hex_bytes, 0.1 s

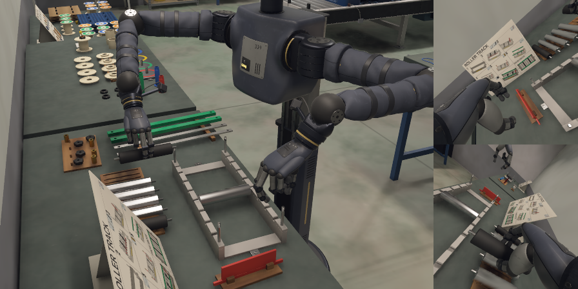R -226 675 1174, 5 99 -15, 32 -15 -94, 32, tips 15 22 124, 24 68 125, 6 69 125, -10 41 58, -22 41 53. L 127 594 837, 0 100 0, 94 0 35, 43, tips 15 -18 124, 23 -76 125, 6 -75 125, -10 -40 66, -21 -39 60. Base. Camera 830, -1 49 87, 100 2 0

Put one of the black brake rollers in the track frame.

90091981D84A7FE807D1D8008008008008008008008008008008008008008008008008008008008008008C7800800800800800800800800800800800800800800800800800800
